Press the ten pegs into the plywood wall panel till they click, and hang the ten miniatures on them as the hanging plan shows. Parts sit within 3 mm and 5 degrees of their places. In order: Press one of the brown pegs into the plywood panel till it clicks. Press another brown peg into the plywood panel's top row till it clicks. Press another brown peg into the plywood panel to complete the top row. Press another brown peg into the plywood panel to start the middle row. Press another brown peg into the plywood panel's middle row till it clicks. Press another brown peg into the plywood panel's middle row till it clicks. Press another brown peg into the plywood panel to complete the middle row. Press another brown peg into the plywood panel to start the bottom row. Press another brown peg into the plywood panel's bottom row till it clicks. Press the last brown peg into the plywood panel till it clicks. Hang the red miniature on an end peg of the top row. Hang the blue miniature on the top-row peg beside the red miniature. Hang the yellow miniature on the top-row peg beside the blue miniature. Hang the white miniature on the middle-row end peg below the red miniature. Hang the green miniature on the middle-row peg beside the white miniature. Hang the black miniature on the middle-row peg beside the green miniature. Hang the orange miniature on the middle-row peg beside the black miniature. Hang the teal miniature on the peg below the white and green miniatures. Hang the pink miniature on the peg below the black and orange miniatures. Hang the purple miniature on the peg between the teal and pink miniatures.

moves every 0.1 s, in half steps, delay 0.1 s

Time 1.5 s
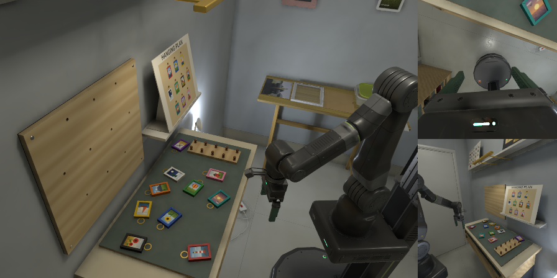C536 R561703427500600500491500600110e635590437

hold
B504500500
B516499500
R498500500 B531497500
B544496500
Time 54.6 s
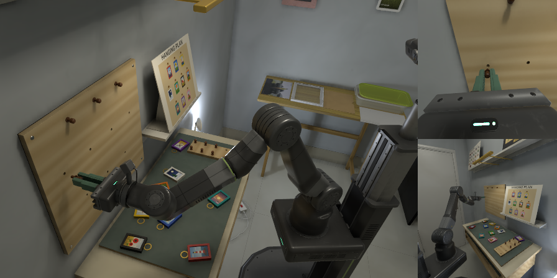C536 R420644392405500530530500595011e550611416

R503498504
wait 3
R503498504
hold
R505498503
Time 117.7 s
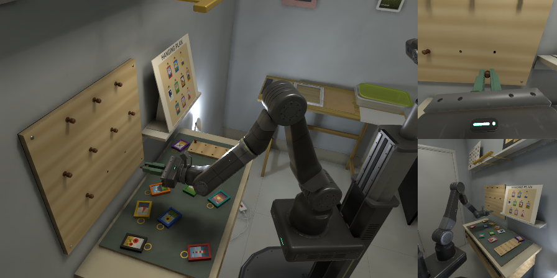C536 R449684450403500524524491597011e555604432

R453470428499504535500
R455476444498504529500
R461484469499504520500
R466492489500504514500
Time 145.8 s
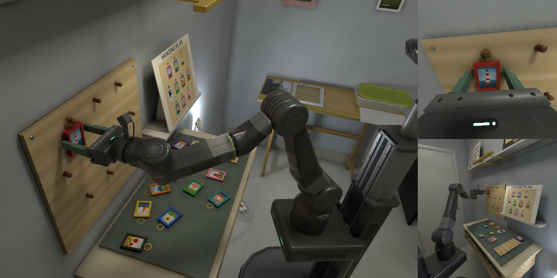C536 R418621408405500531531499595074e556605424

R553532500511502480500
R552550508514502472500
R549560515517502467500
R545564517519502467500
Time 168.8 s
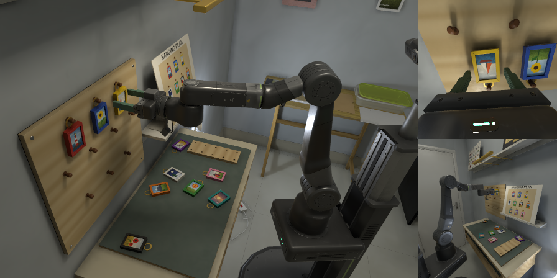C536 R436621461405500530470500405077e582592444

R551514490521492491500
R550526497526492488500
R547536505530492485500
R540544508532490483500
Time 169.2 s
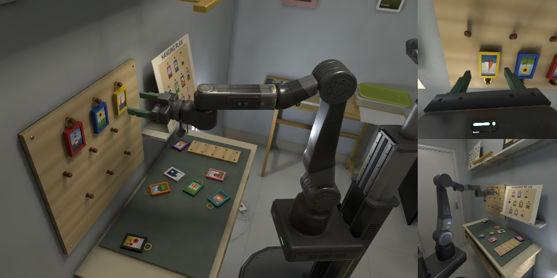C536 R447625460403502526475517405077e591589444

R534548513532490483500
R529548516532492483500
R527548516532492483500
R523546517532490483500
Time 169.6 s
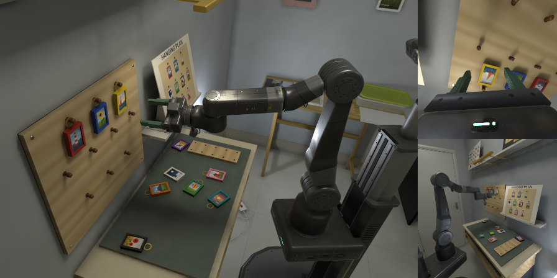C536 R453635463403509520485542410077e596589445

R523546517532490483500
R521546517532490483500
R519546515530490483500
R517546518530488481500
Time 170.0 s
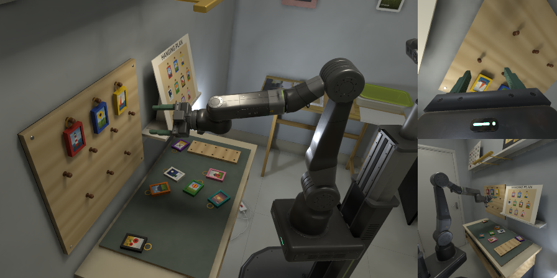C536 R458644466403517516498563422077e597589445

R517548518530488481500
R515546518530488483500
R513546518530486483500
R513546518530486481500
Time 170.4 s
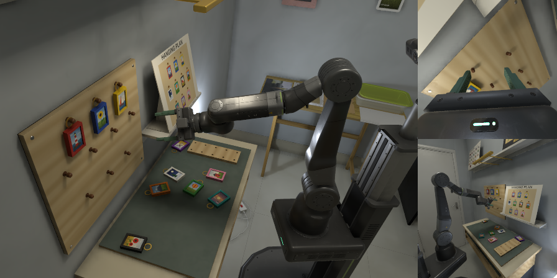C536 R461654470404526512514578439077e596589446

R515546518530486481500
R515544518530486481500
R513544518530486481500
R511544517527486480500
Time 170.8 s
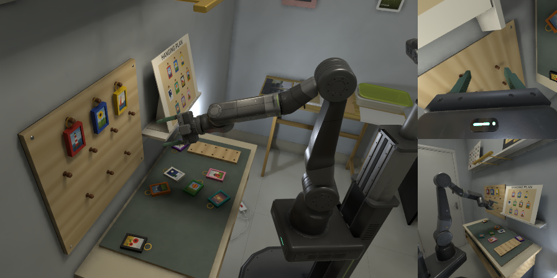C536 R464664474407537508531586460077e593589447

R511544517527484480500
R511544517528484482500
R511542521528484482500
R511544519525482480500
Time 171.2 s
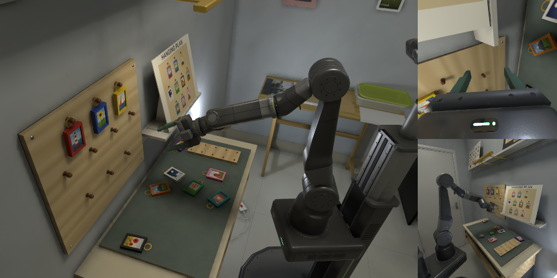C536 R465673477413548507547587482077e589590448

R511544517525482480500
R509542517525482480500
R509544519525482480500
R509544519525482480500
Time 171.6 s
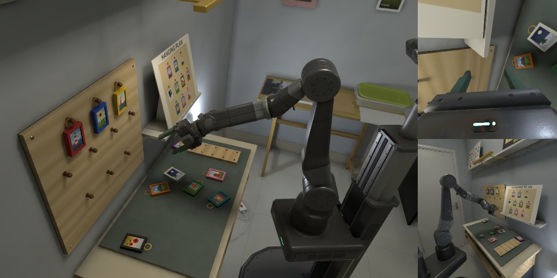C536 R467683481420560505560580506077e584591450

R511544519523482480500
R511544517523480478500
R509542517523480478500
R507544517523480478500
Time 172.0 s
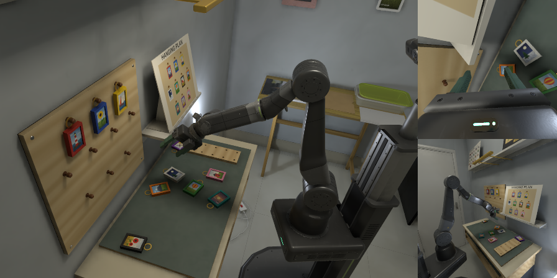C536 R469693485429571506569567528077e578593451

R507544519523480478500
R509546519521480479500
R509546519521480479500
R507546519521478477500
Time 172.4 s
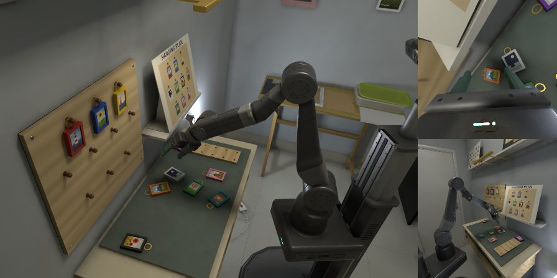C536 R470703489440580508572549549077e571596453

R507548519521478477500
R507550519519478477500
R507550519519478477500
R507552519519480477500
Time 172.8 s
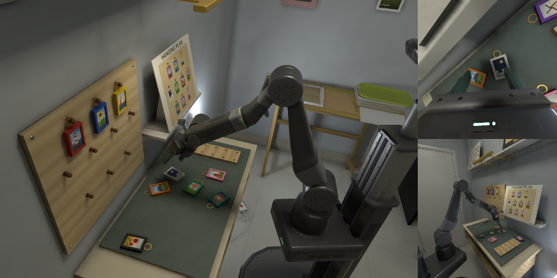C536 R471713494453588512569528566077e562600456

R507552517519480477500
R504550516517480477500
R502546514513482480500
R501538510510486484500
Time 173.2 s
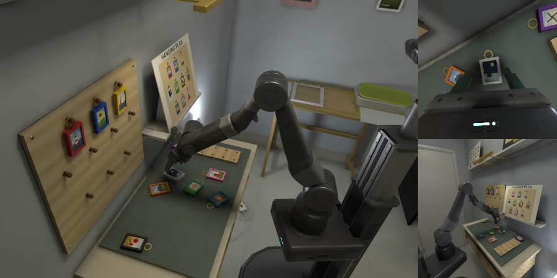C536 R472725498467593517561507579077e553606457

R501530506507490491500
R501520504503496495500
R500512502
R500506500
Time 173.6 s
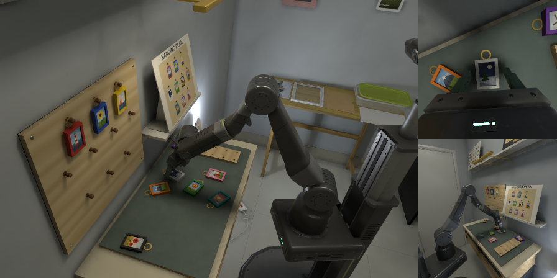C536 R472731499472594519557500582077e547610459

hold
hold
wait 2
R498512500
R496524501
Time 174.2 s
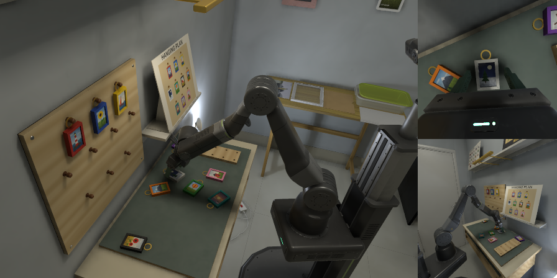C536 R471731499472594519557500582077e546611459

R496522501
R500512500
hold
hold
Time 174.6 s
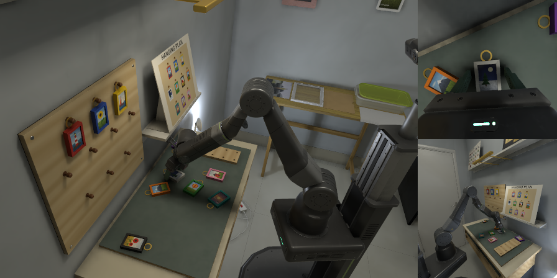C536 R470736499472594519557500582077e543613460

R502498500500500500460
R502498500500500500460
R500500498502500500460
hold
R502498498500500500460
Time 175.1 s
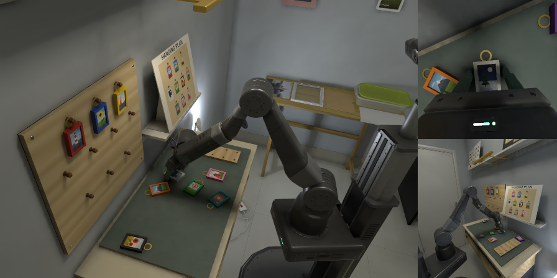C536 R470736500472594520557500582060e543613460

R502498500500500502490
R502498500500500502490
R502498500500500500490
hold
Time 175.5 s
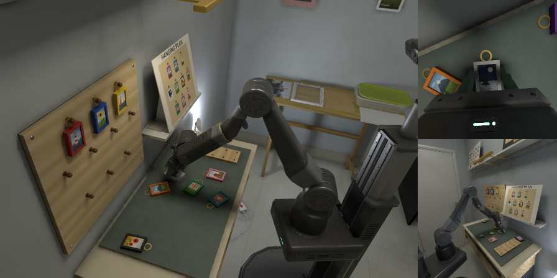C536 R470736499472594520557500582057e543613459

hold
hold
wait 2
R502482498500498502500
R501464492499498506500
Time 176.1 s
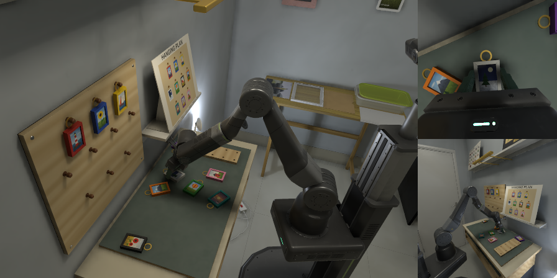C536 R470736499472594520557500582057e543613460

R495448479498492512500
R490444461499486518500
R484442446500482524500
R480440434498480527500
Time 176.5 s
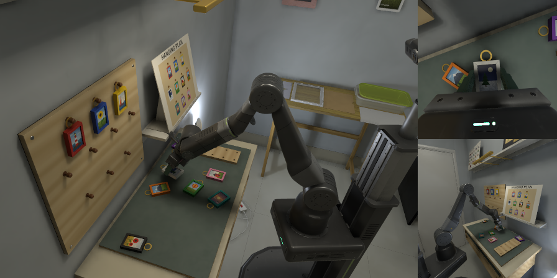C536 R469725494461590516550506586057e550608457

R479442430498478529500
R479444430501478530500
R478446433502480530500
R477446431502480530500
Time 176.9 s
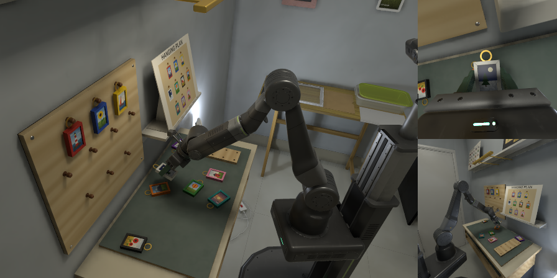C536 R464713479441580509534515593057e559601451

R477448431505480532500
R477448431505482532500
R477450427507484531500
R477448427507484533500
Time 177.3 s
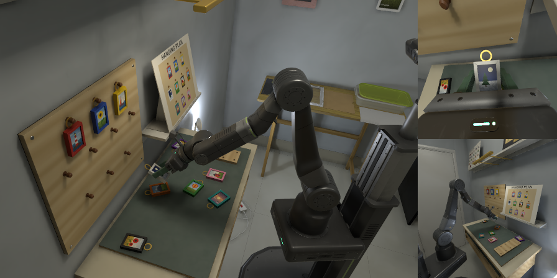C536 R458702465423564502517518597057e565598446

R477448425509486533500
R477448425511488533500
R475448425513492532500
R473448425513494532500
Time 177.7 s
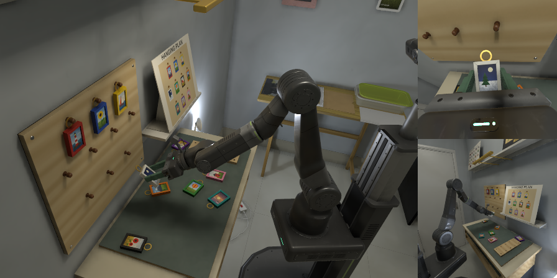C536 R453692449410544498504512599057e567597441

R472446423513494534500
R472446421513496534500
R470446420513500534500
R470446420513504534500
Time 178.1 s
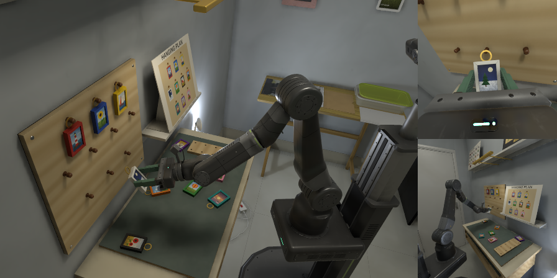C536 R446681433402521499499503600057e566598435

R468444420513508532500
R465444418511510533500
R465444418509512533500
R463444419509516531500
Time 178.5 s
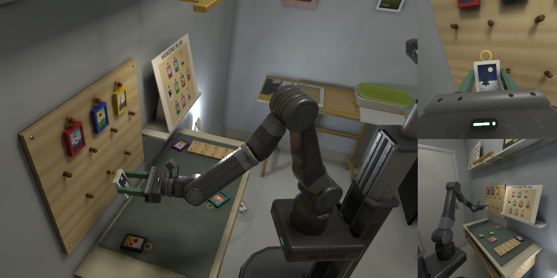C536 R439669415400497506506494600057e561602425

R461444419504518530500
R458446421500518528500
R458452434498518527500
R460460447497516523500
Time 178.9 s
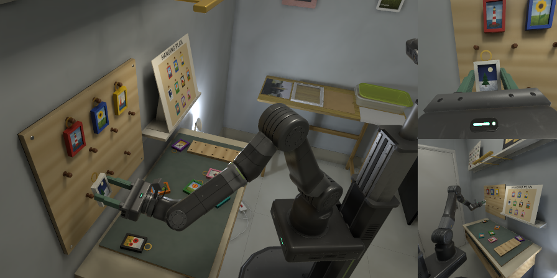C536 R430658398405476519521495598057e554609413

R465472469496512517500
R470482486496510513500
R478490501
R486496504
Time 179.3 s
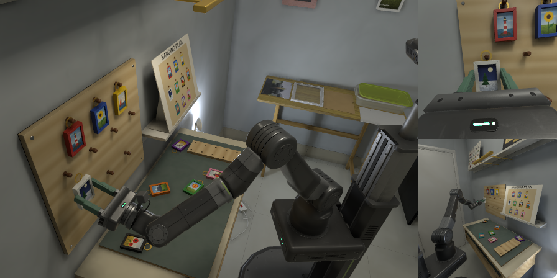C536 R422653392411466529531500595057e546618406

hold
R501498504
hold
hold
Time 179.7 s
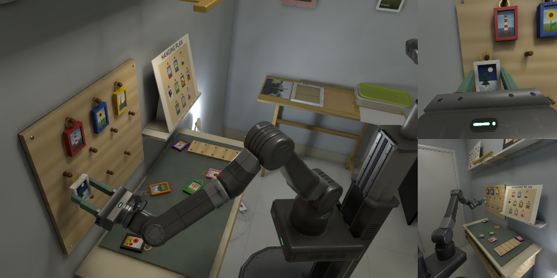C536 R421653392411466529530500595057e545619406

R502498502
hold
R495500505
R483500511
R476500514
R475498512
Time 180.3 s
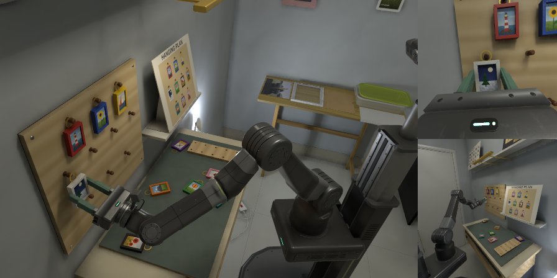C536 R418653394411466529530500595057e544620406

R479500509
R487502508
R495502505
R500504502
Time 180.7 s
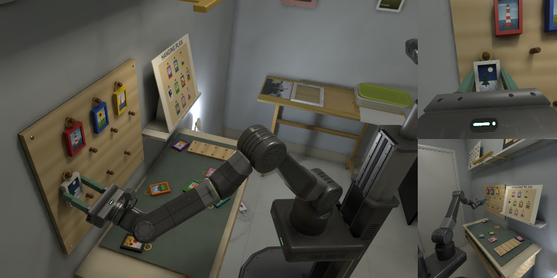C536 R414654395411466529530500595057e541623407

R502506502
hold
R502500502500500500517
hold
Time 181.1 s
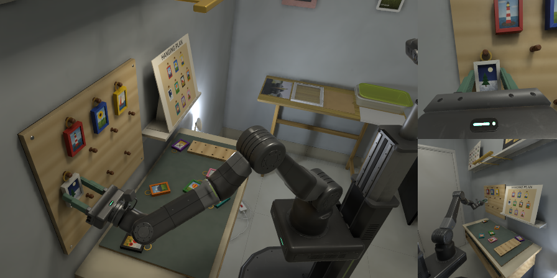C536 R414655395410466528530500595057e540623406

hold
hold
hold
hold
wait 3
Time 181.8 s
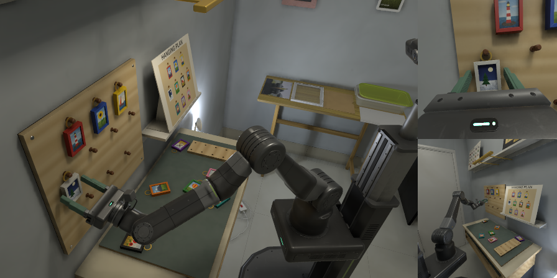C536 R414655395410466528530500595074e540623406

hold
hold
hold
R503498504
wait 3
R520498497500500500503
R538498494502500500500
R546502499507496493500
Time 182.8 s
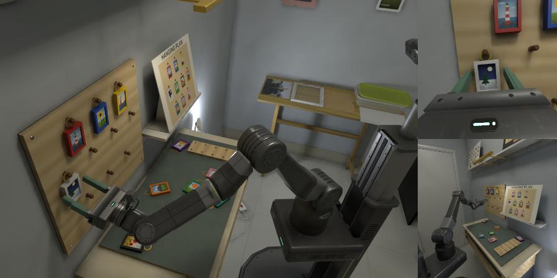C536 R416655394410466528530500595074e541623406

R546510513511490482500
R551520529517486475500
R555528540520486473500
R553532545520486473500
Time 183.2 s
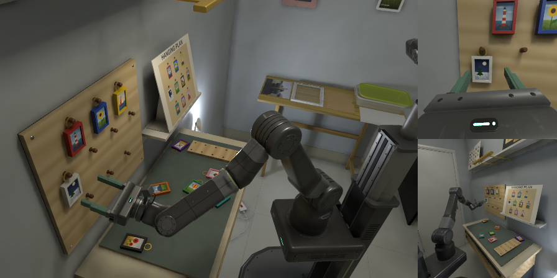C536 R426659398405476518522486597077e549614411

R552534547520486473500
R550536551520486471500
R550536553520486471500
R551536555520486471500
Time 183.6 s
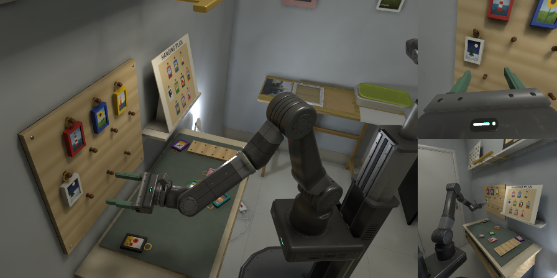C536 R437666408400495506507469595077e559604420

R551538555520486471500
R551540555518486469500
R551540557518488469500
R551540557518488469500
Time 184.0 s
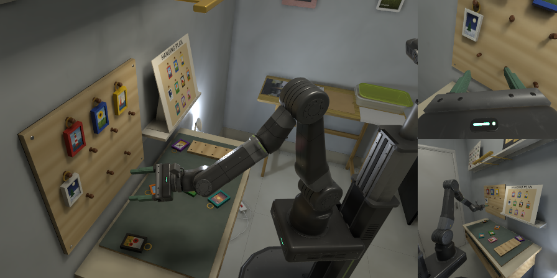C536 R448675419401517496489456589077e568598429

R551542557518486469500
R549542559518488469500
R549542559517488467500
R549542557515488467500
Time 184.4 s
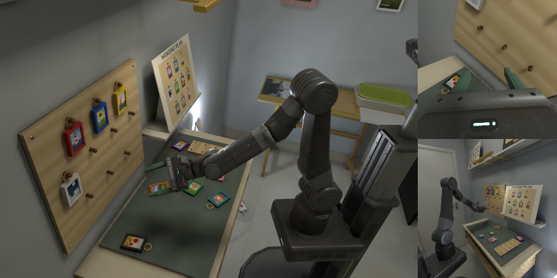C536 R458684432409539491470449581077e576594436

R547544560515490467500
R547546560515490467500
R548546562515490467500
R548546562515490465500
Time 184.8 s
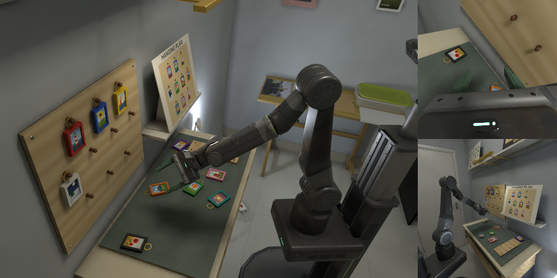C536 R468694444422561489451450572077e580592441

R545544560515492465500
R543544556513492466500
R545546556513492464500
R545546556511494464500
